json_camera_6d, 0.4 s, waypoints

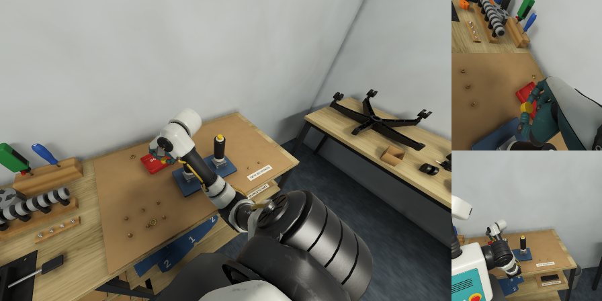R -228 42 604, -6 70 71, -94 -29 20, 7, tips 18 32 106, 18 62 108, 6 45 62, -10 44 55, -22 42 51. Base. Head -51 42. Camera 648, 6 -70 -71
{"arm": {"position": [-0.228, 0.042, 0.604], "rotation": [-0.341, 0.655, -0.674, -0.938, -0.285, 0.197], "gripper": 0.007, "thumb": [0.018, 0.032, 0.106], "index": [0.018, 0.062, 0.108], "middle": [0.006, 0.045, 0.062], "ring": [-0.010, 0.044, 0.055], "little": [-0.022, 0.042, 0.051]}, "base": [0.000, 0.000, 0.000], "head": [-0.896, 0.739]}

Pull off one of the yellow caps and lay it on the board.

{"arm": {"position": [-0.233, 0.130, 0.615], "rotation": [-0.033, 0.710, -0.703, -0.997, -0.069, -0.023], "gripper": 0.000, "thumb": [0.018, 0.036, 0.104], "index": [0.019, 0.055, 0.104], "middle": [0.006, 0.045, 0.063], "ring": [-0.010, 0.043, 0.056], "little": [-0.021, 0.041, 0.051]}, "base": [0.000, 0.000, 0.000], "head": [-0.896, 0.739]}
